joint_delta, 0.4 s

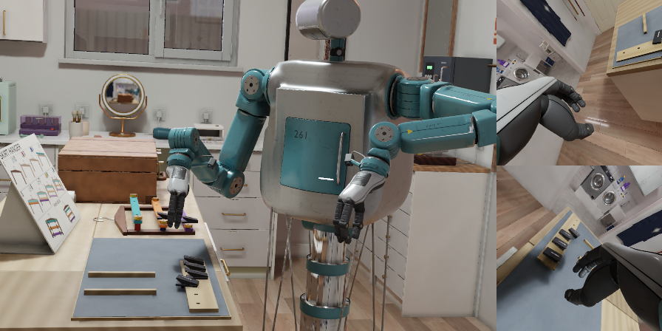R joints 6 16 0 125 30 -90 -23, 409 -232 110, 6 -9 -99, 81 58 -1, 35, tips 15 22 124, 24 72 125, 6 72 125. L joints 84 71 -99 132 39 -65 74, 420 273 172, 0 1 -100, -100 0 0, 34, tips 15 -22 124, 23 -72 125, 7 -72 125. Torso joints 414. Base. Camera 1704 910 530, -81 -57 -15, -58 81 5

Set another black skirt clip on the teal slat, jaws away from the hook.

R642457322360372555628501t500499500i500500500m500500500 L499500500499499502500499t500500500i500500500m500500500 B500500500
